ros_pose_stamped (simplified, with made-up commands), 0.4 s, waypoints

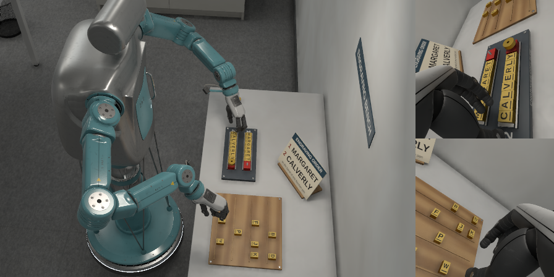R 407 -371 976, 0 0 -100, 97 -24 0, 21, tips 15 22 124, 15 72 126, 6 43 74. L 455 123 864, 0 0 -100, -62 79 0, 36, tips 16 -21 124, 24 -72 125, 6 -72 125. Base. Camera 458 -1265 2446, -5 64 -77, 100 8 0
right_pose: {position: {x: 0.4071, y: -0.3714, z: 0.9762}, orientation: {x: -0.789, y: -0.615, z: 0.001, w: 0.001}}
right_gripper: {position: 0.0209}
right_thumb: {thumb_x: 0.0147, thumb_y: 0.0220, thumb_z: 0.1241}
right_index: {index_x: 0.0151, index_y: 0.0725, index_z: 0.1255}
right_middle: {middle_x: 0.0061, middle_y: 0.0431, middle_z: 0.0740}
left_pose: {position: {x: 0.4553, y: 0.1233, z: 0.8638}, orientation: {x: 0.328, y: -0.945, z: 0.000, w: 0.000}}
left_gripper: {position: 0.0356}
left_thumb: {thumb_x: 0.0160, thumb_y: -0.0214, thumb_z: 0.1239}
left_index: {index_x: 0.0241, index_y: -0.0722, index_z: 0.1250}
left_middle: {middle_x: 0.0058, middle_y: -0.0718, middle_z: 0.1247}
base: {forward: 0.0000, left: 0.0000, turn_left: 0.000}

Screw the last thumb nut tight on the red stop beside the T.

right_pose: {position: {x: 0.4070, y: -0.3714, z: 0.9763}, orientation: {x: -0.789, y: -0.615, z: 0.001, w: 0.000}}
right_gripper: {position: 0.0205}
right_thumb: {thumb_x: 0.0148, thumb_y: 0.0218, thumb_z: 0.1241}
right_index: {index_x: 0.0150, index_y: 0.0715, index_z: 0.1255}
right_middle: {middle_x: 0.0057, middle_y: 0.0435, middle_z: 0.0738}
left_pose: {position: {x: 0.4578, y: 0.2278, z: 0.8585}, orientation: {x: 0.569, y: -0.822, z: 0.001, w: -0.001}}
left_thumb: {thumb_x: 0.0159, thumb_y: -0.0218, thumb_z: 0.1239}
left_index: {index_x: 0.0241, index_y: -0.0721, index_z: 0.1250}
left_middle: {middle_x: 0.0058, middle_y: -0.0719, middle_z: 0.1246}
base: {forward: -0.0001, left: 0.0001, turn_left: 0.000}
